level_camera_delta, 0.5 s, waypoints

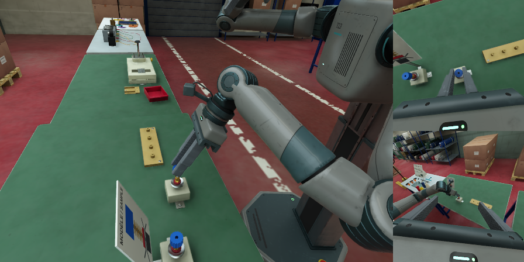R 153 29 775, -46 53 -72, -67 33 67, 128. L -25 393 431, -48 87 -8, -15 1 99, 25. Camera 496, 3 54 84, 100 -6 0

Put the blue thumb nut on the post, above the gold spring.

R500500500500500500500 L500510501500500500494
